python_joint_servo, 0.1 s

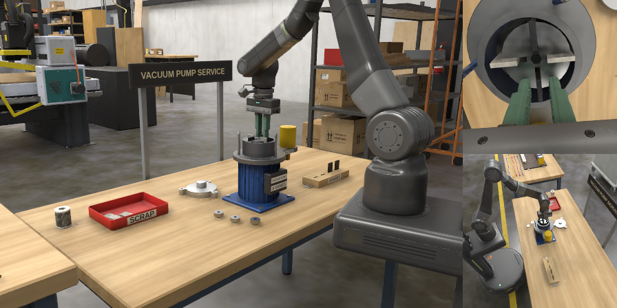R joints 16 37 85 0 57 -91, 522 -203 227, 0 0 -100, 97 -26 1, 20. Torso joints 474. Base. Camera -97 1036 514, 50 -83 -25, -86 -51 0
arm.servo_j([0.284, 0.652, 1.485, -0.001, 0.998, -1.592])
arm.gripper.move(0.020)
torso.move(0.474)
base.move(0.000, 0.000, 0.000)

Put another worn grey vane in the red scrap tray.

arm.servo_j([0.280, 0.638, 1.472, -0.001, 1.026, -1.501])
